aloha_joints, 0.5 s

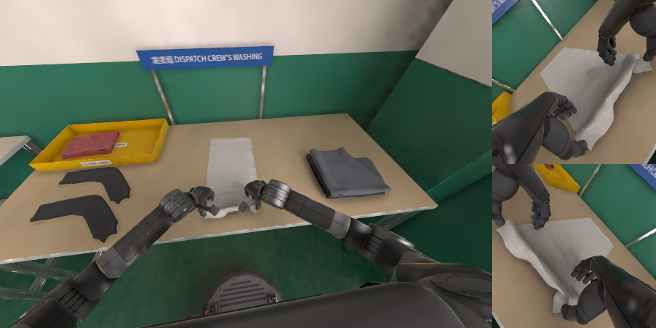R joints 25 32 -53 113 16 -72 41, 409 -88 36, 0 0 -100, 95 32 0, 55, tips 15 12 124, 21 82 125, 4 82 125, -13 82 122, -28 84 109. L joints 21 31 -47 113 17 -71 34, 411 101 35, 0 0 -100, -94 34 0, 55, tips 15 -12 124, 21 -82 125, 4 -82 125, -13 -82 121, -28 -84 109. Torso joints 364. Base. Head -8 48. Camera 71 -11 654, 66 -9 -75, -14 -99 0
[0.367, 0.547, -0.813, 1.975, 0.303, -1.239, 0.591, 0.58, 0.015, -0.012, 0.124, 0.021, -0.082, 0.125, 0.004, -0.082, 0.125, -0.013, -0.082, 0.121, -0.028, -0.084, 0.109, 0.438, 0.556, -0.924, 1.975, 0.275, -1.251, 0.711, 0.57, 0.015, 0.012, 0.124, 0.021, 0.082, 0.125, 0.004, 0.082, 0.125, -0.013, 0.082, 0.122, -0.028, 0.084, 0.109, 0.364, 0.000, 0.000, 0.000, -0.139, 0.837]

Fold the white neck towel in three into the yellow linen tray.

[0.479, 0.510, -0.765, 1.929, 0.368, -1.330, 0.583, 0.58, 0.015, -0.012, 0.124, 0.021, -0.083, 0.125, 0.004, -0.082, 0.125, -0.013, -0.082, 0.122, -0.028, -0.085, 0.109, 0.561, 0.507, -0.890, 1.917, 0.351, -1.341, 0.708, 0.57, 0.015, 0.012, 0.124, 0.021, 0.082, 0.125, 0.004, 0.082, 0.125, -0.013, 0.082, 0.122, -0.028, 0.085, 0.109, 0.364, 0.000, 0.000, 0.000, -0.138, 0.836]
